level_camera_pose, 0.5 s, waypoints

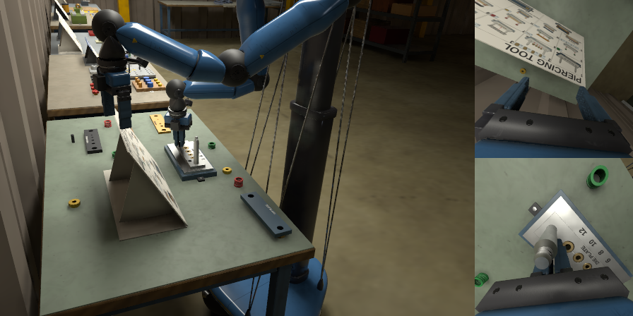R -193 632 1390, 2 99 14, 98 0 -18, 10. L -290 365 941, 0 100 0, 61 0 -79, 94. Base. Camera 691, 2 44 90, 100 -5 0
R452658598502599514598500482010 L427591485500600500561500421094 B500500500

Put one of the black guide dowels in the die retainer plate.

R452659598502599514598500482025
